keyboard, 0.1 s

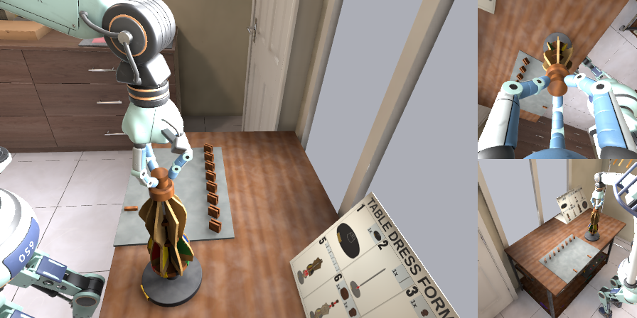R -122 360 415, 0 100 1, -99 0 -13, 26, tips 0 -21 146, 19 10 145, -17 11 146. Base. Camera 717, 4 61 79, 100 -7 0

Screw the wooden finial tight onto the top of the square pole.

> x15 thumb 0 -12 6 index 14 5 8 middle -11 11 8
